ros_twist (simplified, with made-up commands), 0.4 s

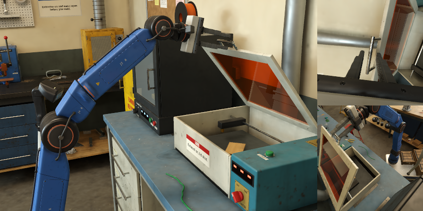R 807 469 511, 69 68 -24, -17 -17 -97, 34. Camera 1107 -792 641, -41 87 -28, 91 41 -4

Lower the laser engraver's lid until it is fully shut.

twist: {linear: {x: 0.001, y: 0.002, z: 0.001}, angular: {x: 0.00, y: 0.00, z: 0.00}}
gripper: {position: 0.000}
